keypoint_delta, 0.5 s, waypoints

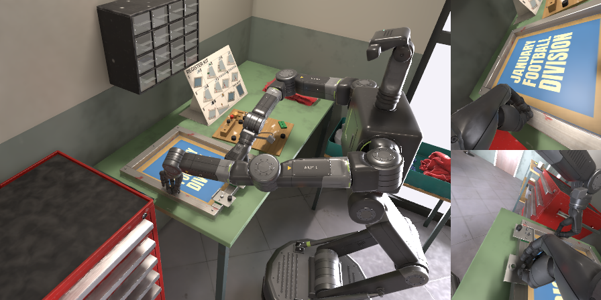R 98 911 998, 10 99 -10, -73 0 -69, 15, tips 15 32 124, 21 62 125, 4 62 125, -13 63 121, -28 65 109. L -142 936 934, 4 99 -16, 33 -16 -93, 0, tips 13 -47 122, 21 -44 123, 5 -49 124, -12 -51 122, -28 -88 110. Base. Camera 975, 3 61 79, 100 -5 0

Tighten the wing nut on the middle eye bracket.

R499506502496501494503500501t500502500i500498500m500498500r500497500l500497500 L502519496504498496501500504t508464476i498518489m500510495r500500500l500501501 B500500500
